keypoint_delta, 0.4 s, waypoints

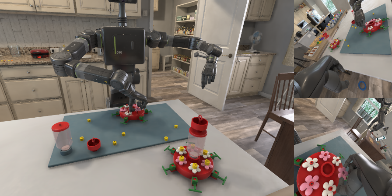R -42 403 757, -1 100 0, 86 0 50, 19, tips 16 23 106, 17 70 107, 6 45 64, -10 42 57, -22 42 52. L 350 298 897, -1 100 0, 46 1 89, 16, tips 15 -25 125, 15 -69 125, 6 -43 74, -10 -41 65, -22 -39 60. Base. Camera 462, 1 39 92, 100 -2 0

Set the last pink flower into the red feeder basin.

R500502499511499509487499492t500503499i501496499m500499500r500499501l501499501 L500500500498500496502500504t500500500i499499500m500500500r500500500l501500499 B500500500
